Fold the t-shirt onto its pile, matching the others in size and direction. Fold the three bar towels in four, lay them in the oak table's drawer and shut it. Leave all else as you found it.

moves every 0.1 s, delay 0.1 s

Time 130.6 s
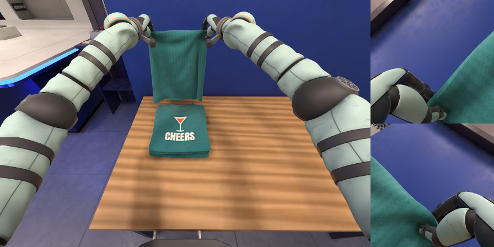C545 R520529410473565571477424561000t519535603i518548606m506546604e566535299 L465529410513564575489576437001t513473605i518458605m503460606e427544298 E500536

R501502503 L500503503
hold
hold
hold
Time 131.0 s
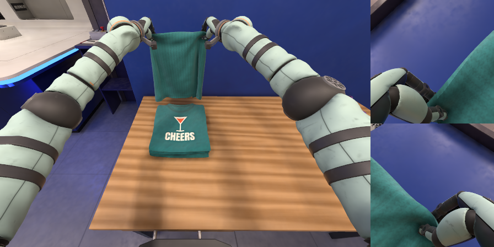C545 R520530412473564572478423560000t519535603i518548606m506546604e563535299 L465530411513564576489577437001t514473606i518458605m503460606e428544298 E500536

hold
hold
hold
hold
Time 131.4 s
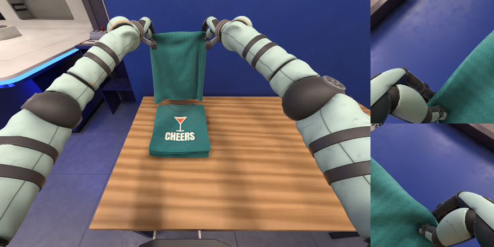C545 R520530412473564572478423560000t519535603i518548606m506546604e563535299 L465530411513564576489577437002t514473606i518458605m503460606e428544299 E500536

hold
hold
hold
hold
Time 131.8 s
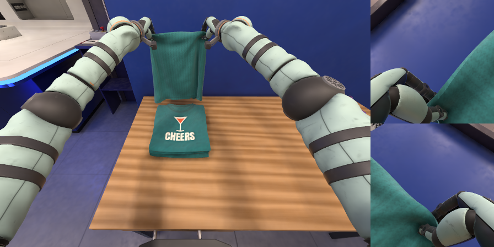C545 R520530412473564572478423560000t519535603i518548606m506546604e563535299 L465530411513564576489577437001t514473606i518458605m503460606e428544299 E500536

hold
hold
hold
hold
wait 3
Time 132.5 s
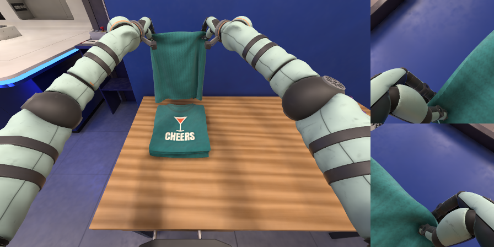C545 R520530412473564572478423560000t519535603i518548606m506546604e563535299 L465530411513564576489577437001t514473605i518458605m503460606e428544299 E500536

hold
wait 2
R500505499502502500500 L500505502502500499500
R500511503504504501500 L500512506504500499500
R500515504504504501500 L500516505504500499500
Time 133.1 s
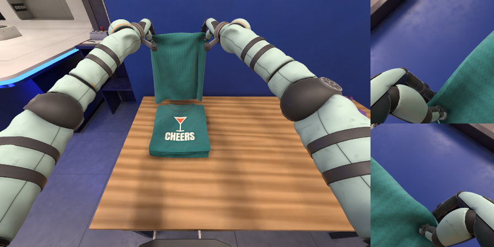C545 R520532414475562574480421559000t519535603i518548606m506546604e561537300 L464533413513562577489578439001t514473606i518458605m503460606e430545299 E500536

R500516502503504501500 L500516503504500499500
R500516498502504501500 L500515500
R500515494 L501514495
R501513489 L501512488e491512498
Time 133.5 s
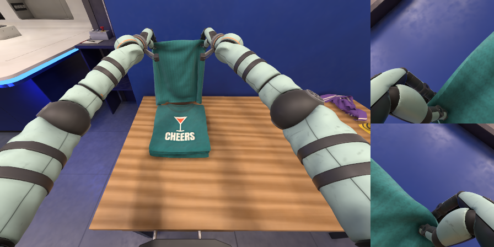C545 R520540415478560577484420557000t519535603i518548606m506546604e561545300 L465540414514559579490581442001t514473605i518458605m503460606e430551299 E500536

R501511484500500500500 L500511484499500500500e487514496
R500510482499499500500 L500510483498500500500
R501510482498498499500 L500510483498500501500
R500511483498498499500 L500509484498500501500
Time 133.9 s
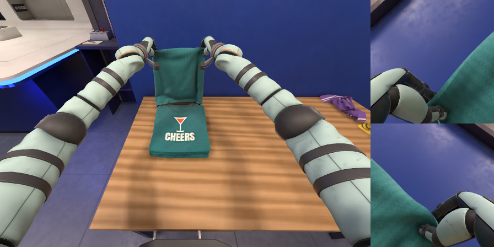C545 R520546409478561576483421558000t519535603i518548606m506546604e570554299 L465546408513561578490579440001t514473605i518458605m503460606e423559297 E500536

R500510484498498500500 L500509484497500500500
R500510484497498499500 L500509484497500500500
R500510483497498499500e514505497 L500509484498500500500
R500510483 L500510484498500500500
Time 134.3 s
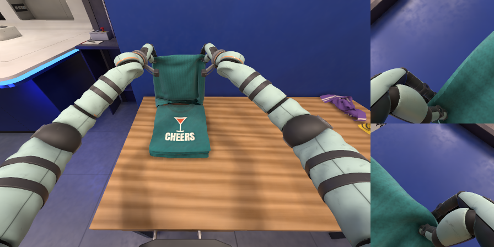C545 R520551402477564574481423561000t519535603i518548606m506546604e577559297 L465551402513564576490577437001t514473605i518458605m503460606e418565294 E500536

R501510484498499500500 L500510485498500501500
R500510485498499499500 L500509485
R500510485498499499500 L500509485499500500500
R500510484 L500510485498500500500
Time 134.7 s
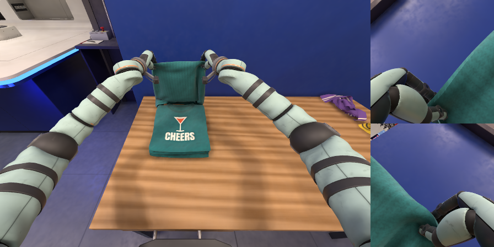C545 R520556396476565572479424562000t519535603i518548606m506546604e581564295 L465556395513565575489576436001t514473605i518458605m503460606e414570291 E500536

R500510485499499500500 L500510485
R500510485498499500500 L500510485499500500500
R500510485498499499500 L500510485498500500500e493506494
R500510485 L500510485
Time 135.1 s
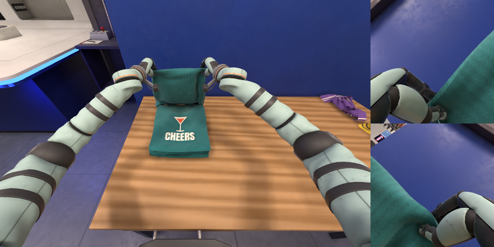C545 R520561390476567570478426564000t519535603i518548606m506546604e585569292 L465561389512567573489574434001t514473605i518458605m503460606e411575288 E500536

R501510485499499500500 L500509485499500501500
R501511485498499500500 L500510485498500501500
R500511485 L501510486
R500510485498499500500 L500510486498500500500
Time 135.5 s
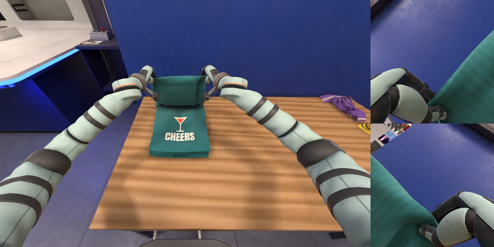C544 R520567384476568569477427565000t519535603i518548606m506546604e588574289 L465567383512569572488573432001t514473605i518458605m503460606e408579285 E500536

R500510486498499499500 L500510485
R500510486 L500510485499500500500
R500510486499499500500 L500510487499500500500
R500505491499499500500 L500505492499500500500
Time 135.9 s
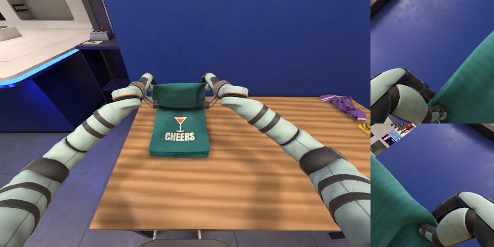C544 R520572378476570567476429566000t519535603i518548606m506546604e591578287 L465572378512570570489571431001t514473605i518458605m503460606e407584282 E500536

hold
L500499499
hold
R501498498
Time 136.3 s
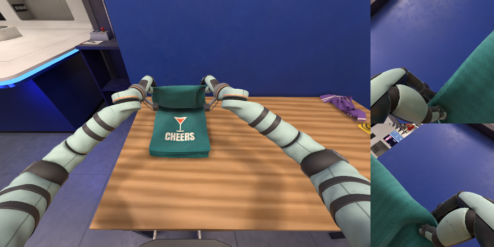C544 R520572377475571567476429566000t519535603i518548606m506546604e591578286 L465573377512570570488571430001t514473605i518458605m503460606e406584282 E500536

L500498498
hold
hold
hold
R500502495 L500502495
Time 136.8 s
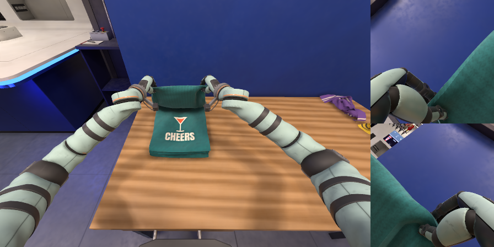C544 R520572377475571567476429566000t519535603i518548606m506546604e591578286 L465573377512570570488571430001t514473605i518458605m503460606e406584282 E500536

R500505492 L500505491499500500500
R500506489 L500506489
R500508488499500500500e504504496 L500507489
R500509487 L500509487
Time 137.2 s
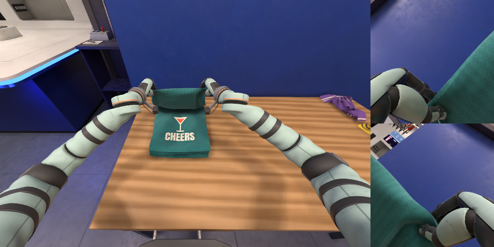C544 R520576374476571566476429566000t519535603i518548606m506546604e593581284 L465575374512571569488570430001t514473605i518458605m503460606e405587279 E500536

R501510486499500499500 L500510486499500500500
R500511485 L500511485
R500511484499500500500 L500512484499500501500e494506491
R500512483 L500512484
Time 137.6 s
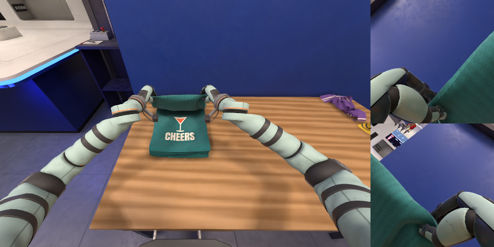C544 R520581368476572566475430567000t519535603i518548606m506546604e595585280 L465581368512572569488570429001t514473605i518458605m503460606e403591275 E500536

R500513483499500500500 L500512483499500500500
R500513483 L500513482
R501513482499500500500 L500513482499500500500
R501513481499500499500 L500513482498500500500
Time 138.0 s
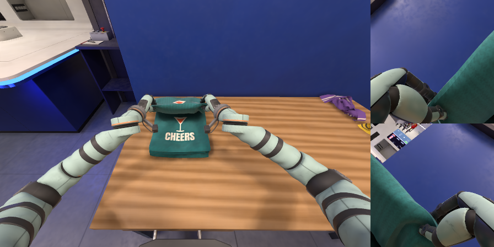C544 R520587361476572565475431568000t519535603i518548606m506546604e596591275 L465587361511572568488569429001t514473605i518458605m503460606e401596269 E500536

R500513481 L500514482
R500513482499500500500 L500514481499500500500
R500514482498499500500 L500513481
R500514481e505507490 L500513482499500500500
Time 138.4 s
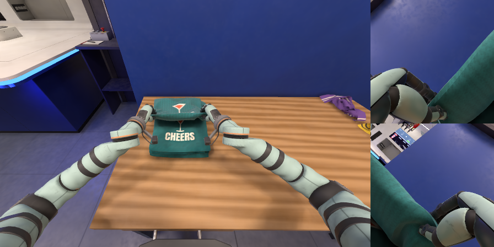C544 R520594353477574564475432569000t519535603i518548606m506546604e598596270 L465594353511574567488568427001t514473606i518458605m503460606e400601263 E500536

R500513481499500500500 L500513482498500501500e495506488
R500512482499500499500 L500512482e495504488
R500512482498500499500 L500512482498500500500
R500511483 L500512482
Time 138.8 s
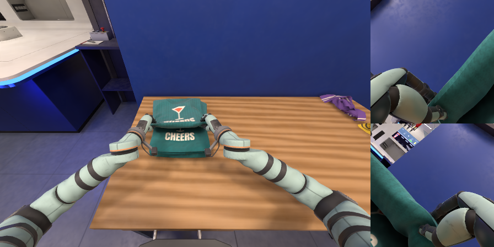C544 R520600345477575562474434570000t519535603i518548606m506546604e599600264 L465600345511575565487566426001t514473606i518458605m503460606e399604257 E500536

R500510484499500500500 L500511483499500500500
R500511484 L500510485499500500500
R500510485499500500500 L500510486
R500509486 L500509486
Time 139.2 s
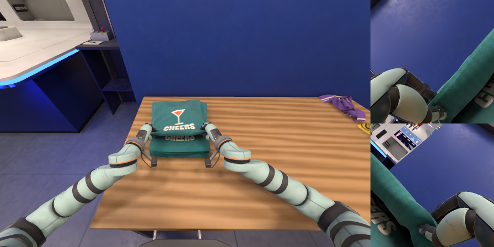C544 R520606339477576561474435571000t519535603i518548606m506546604e600604259 L465606339511576564487565425001t514473606i518458605m503460606e398607250 E500536

R500508487 L500508487
R500507489 L500507488
R500505491 L500505490
R501502494 L500503494499500500500
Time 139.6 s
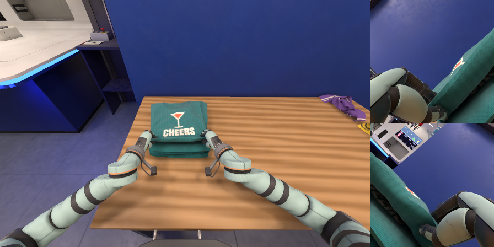C544 R520610334477576561474435572000t519535603i518548606m506546604e600607255 L465610334511576564487565425002t514473606i518458605m503460606e398609246 E500536

hold
R500499499
R500499499
Li496528483
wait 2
R500499496 L500500496t505454472i496528482
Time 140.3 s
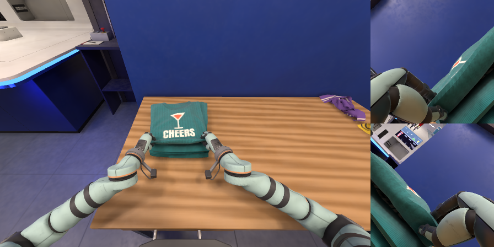C544 R520611333477576561474435572000t519535603i518548606m506546604e600607254 L465610333511576564487565425002t514474606i518459605m503460606e398609246 E500536

R500499494t500533479 L500501494t505455474i496527483m502516490
Rt499526486i498478489m498491495 L500500496t503463482i497520489m501510493
R500497499t496508497i499491496m498497499 L500498500t500477493i499508496m501502497
R499497501t494492501i500503499m498506500 L500497502t499496498i500492500m500490499
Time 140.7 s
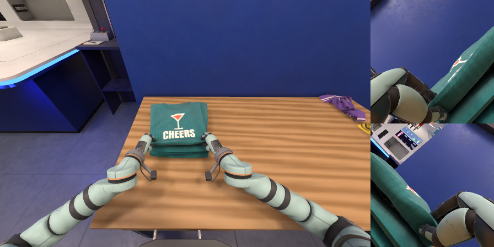C544 R520611332477576561474435572000t519535603i518549606m505546604e600607254 L465610332511576564487565425002t514474606i518458605m503459606e398610245 E500536

R499497502t494494502i500501500m498504501 L500497502t499492498i499497499m500496499
R499496501t493488501i500506499m499510500 L500497502t498498498i499493499m500492499e498497506
R499496501t495493501i500503500m499505501e501496507 L500497502t499497499i499497499m500496500
R499496502t497489499i500508499m500508500e501495506 L500496502t499504499i499492499m500490499
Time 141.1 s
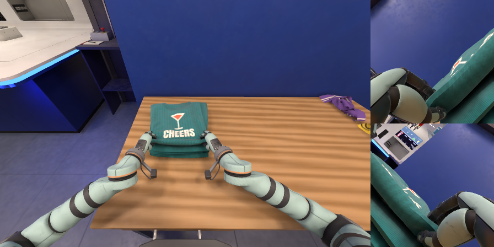C544 R519610333477576561474435572015t512526605i518553605m503553605e600606255 L465610333511577563487564424008t513471605i518450605m504451605e397609247 E500536

R500496502t500498500i500502500m500501500e500497504 L501496502t499502499i499495499m500494499
R499496501t502495500i500506500m500505500e499499503 L501496501t499509499i500491499m500492499
R499497501t502499500i500502500m500502500 L501496501t500505500i501497501m500498501
R499496501t501494500i500508500m500508500 L500496501t500509501i501494501m500494501
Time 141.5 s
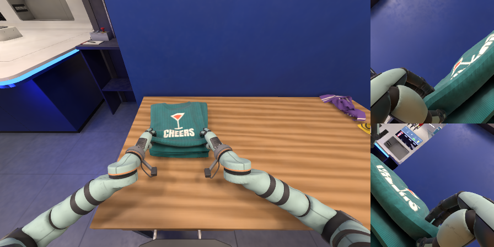C544 R519609334477576561474435572026t512519605i518558605m503558605e600606257 L465608334511577563487564424020t512476604i517443604m504442604e398608248 E500536

R499496501i500506500 L500497501t501509501i501493501m500493501
L501497501i500494500m500494500e514513492
L501498500e529526481
Le535528476
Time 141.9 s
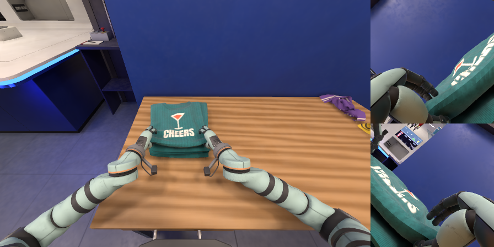C544 R519608334477576561474435572038t512515605i518565605m503565605e600605257 L466608335511577563487564424036t513485605i518436605m504436605e404614244 E500536

Le540526477
Le543523478
Rt501498500i500501500m500501500 Lt500502500i500498500m500498500e543518481
R500498501t501497500i500503500m500503500 L500498500t500503500i500497500m500497500e529510490
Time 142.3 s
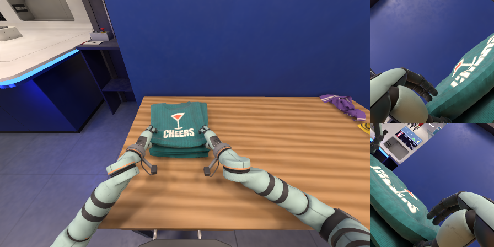C544 R519608335477576561474435572038t512514605i518565605m503565605e599605257 L466608335511577563487564424038t513486605i518435605m504435605e422624235 E500536

R500497501 L500497500e512503498
R499497496t500498500 L499497496
R500497491 L499497491
R500497487 L499497487
